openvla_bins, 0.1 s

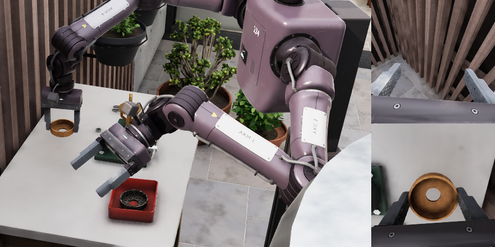R -366 9 1784, -10 85 52, -100 -9 -4, 72. L -198 109 1240, -75 62 -25, -60 -46 66, 98. Base. Camera 1839, 9 -85 -51

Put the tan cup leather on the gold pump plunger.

137 113 120 128 128 128 160 128 128 128 128 128 128 227 128 128 128
